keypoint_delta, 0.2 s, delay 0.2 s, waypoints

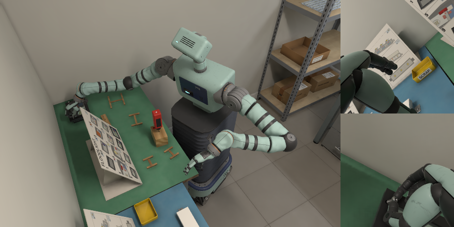R -650 1118 1088, -2 95 -30, -95 -11 -28, 0, tips 15 29 90, 16 47 91, 5 36 57. L 66 1017 637, -38 89 -24, 74 45 50, 81, tips 13 10 103, 18 -89 104, 3 -89 105. Base. Camera 1165, -3 71 70, 100 4 0

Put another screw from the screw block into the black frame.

R500501498505501503496500500t499501499i500498499m500500500 L500500500499499501499500500t500500500 B500500500
